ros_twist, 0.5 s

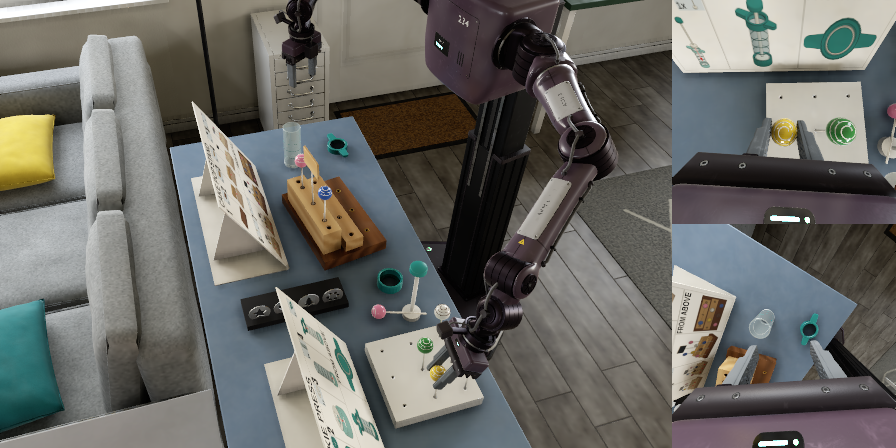R 405 -288 273, 0 0 -100, -93 -36 0, 70. L 554 599 117, 45 -13 -88, -31 -95 -2, 33. Base. Camera 1083 1094 1257, -35 -61 -71, -87 49 2

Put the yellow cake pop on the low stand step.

right_twist: {linear: {x: 0.001, y: 0.000, z: 0.000}, angular: {x: 0.00, y: 0.00, z: 0.00}}
right_gripper: {position: 0.070}
left_twist: {linear: {x: -0.006, y: 0.007, z: 0.056}, angular: {x: -0.05, y: -0.05, z: 0.00}}
left_gripper: {position: 0.029}
cmd_vel: {linear: {x: 0.000, y: 0.000}, angular: {z: 0.000}}
